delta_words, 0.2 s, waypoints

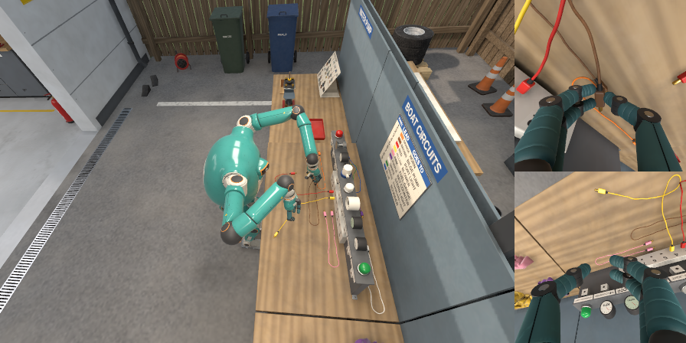R 109 1044 552, 20 97 -10, 41 1 91, 27, tips 0 -22 145, 12 21 146, -12 21 146. L 293 1312 956, 18 98 9, -70 6 71, 9, tips 0 13 145, 12 -14 146, -12 -13 146. Base. Camera 2197, -5 78 62, 100 7 0

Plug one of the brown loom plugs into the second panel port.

R right 0 open 1t500499499i500501499m500501499 L right 16 up 14 near 13 cw 20 tipright 1 close 9t500474485i500522490m500522489 B500500500
